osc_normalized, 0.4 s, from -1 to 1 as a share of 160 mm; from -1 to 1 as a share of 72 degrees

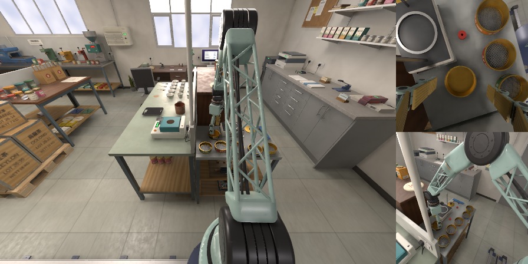R 654 -552 102, -1 1 -100, -41 91 1, 135. Base. Camera 46 154 805, 59 -50 -63, -65 -76 0

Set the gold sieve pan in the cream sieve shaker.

[0.015, -0.016, -0.127, 0.003, 0.001, 0.008, -0.54, 0.000, 0.000, 0.000]
